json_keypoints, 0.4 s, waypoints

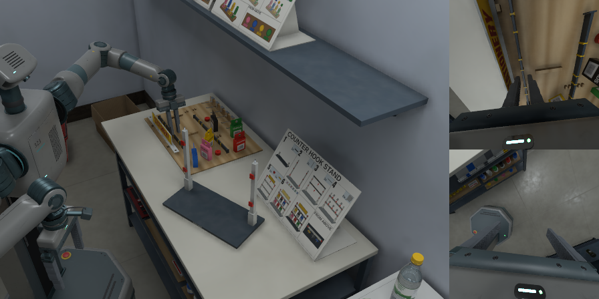R 353 -408 1014, 0 0 -100, 0 -100 0, 128. L 432 551 815, 12 -18 -98, 81 58 0, 20. Base. Camera 876 -1140 1999, -10 80 -60, 99 12 0
{"right": {"points": [353.7, -407.6, 1134.2, 353.5, -333.7, 1014.2, 353.4, -481.7, 1014.3]}, "left": {"points": [417.5, 571.6, 932.1, 448.4, 562.2, 814.8, 415.7, 538.9, 814.9]}, "base": [0.0, 0.0, 0.000]}

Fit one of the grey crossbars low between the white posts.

{"right": {"points": [353.5, -407.4, 1134.3, 353.4, -333.5, 1014.3, 353.3, -481.5, 1014.4]}, "left": {"points": [417.6, 566.6, 904.2, 448.6, 557.3, 786.9, 415.8, 534.0, 787.0]}}
